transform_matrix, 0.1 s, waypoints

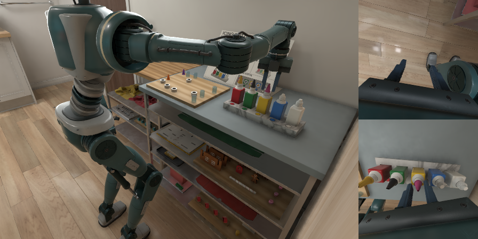R 474 -520 998, -1 0 -100, 29 -96 0, 28. L 144 290 462, -1 0 -100, -1 -100 0, 61. Base. Camera -311 -790 1309, 61 59 -53, 70 -71 1
right matrix: 0.956 0.292 -0.009 0.474 0.292 -0.956 -0.003 -0.520 -0.010 0.000 -1.000 0.998; gripper: 0.028
left matrix: 1.000 -0.008 -0.012 0.144 -0.008 -1.000 -0.005 0.290 -0.012 0.005 -1.000 0.462; gripper: 0.061
base: 0.000 0.000 0.000

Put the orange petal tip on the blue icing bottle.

right matrix: 0.956 0.292 -0.008 0.474 0.292 -0.956 -0.002 -0.520 -0.008 0.000 -1.000 1.018
left matrix: 1.000 0.001 0.000 0.143 0.001 -1.000 0.000 0.289 0.000 0.000 -1.000 0.462
base: 0.001 0.001 -0.001
